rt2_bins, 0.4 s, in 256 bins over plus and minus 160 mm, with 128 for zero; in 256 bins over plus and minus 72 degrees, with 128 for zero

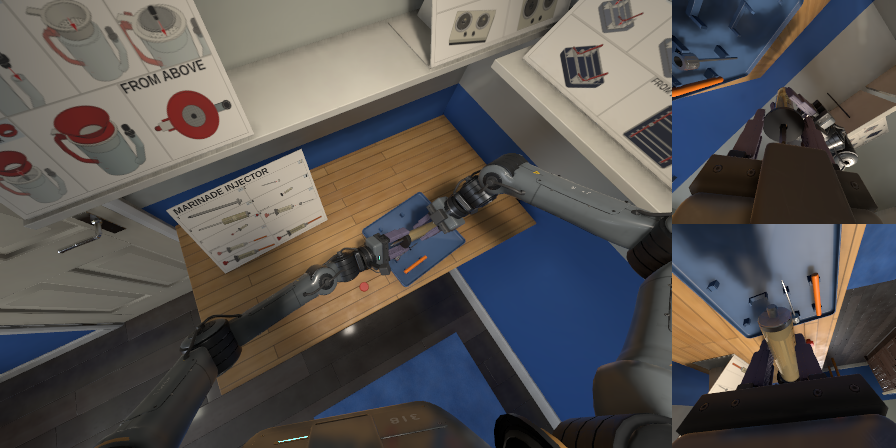R 427 -318 148, -15 47 -87, -96 -29 1, 32. L 404 -248 160, 30 -94 -17, 59 5 81, 53. Base. Head -9 69. Camera 215 -8 873, 36 -5 -93, -15 -99 0

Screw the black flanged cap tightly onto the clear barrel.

0 128 128 128 128 128 128 255 129 126 128 128 128 128 139 128 128 128 128 128
